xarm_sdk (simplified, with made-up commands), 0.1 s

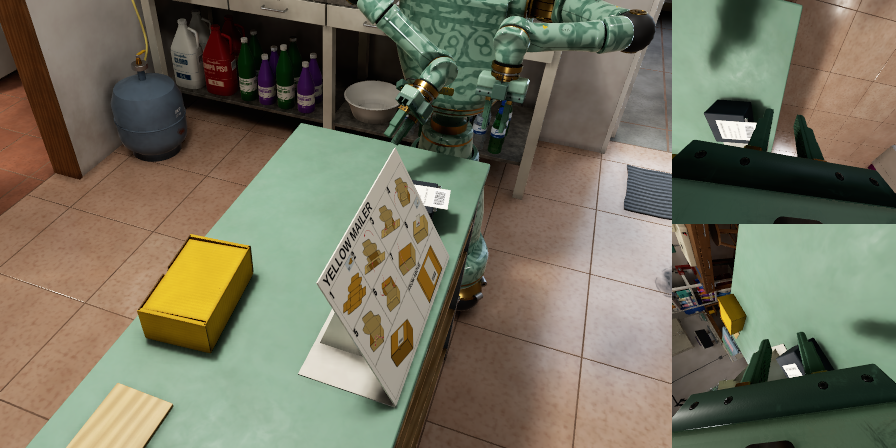R 537 -32 135, 70 -31 -65, -59 25 -76, 36. L 489 202 199, 18 0 -98, 0 100 0, 30. Base. Camera 1793 348 950, -70 -30 -65, -40 92 1
right.set_servo_cartesian([536.7, -31.8, 134.9, -130.2, -0.4, -113.6])
right.set_gripper_position(281)
left.set_servo_cartesian([489.3, 202.4, 199.0, 180.0, 10.3, -179.8])
left.set_gripper_position(232)
base.move(0.0, 0.0, 0.0)

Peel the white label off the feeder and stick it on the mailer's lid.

right.set_servo_cartesian([536.0, -31.1, 135.4, -130.2, -0.5, -113.6])
left.set_servo_cartesian([488.6, 203.1, 199.2, 180.1, 10.3, -179.8])
base.move(-0.3, 45.5, -1.5)
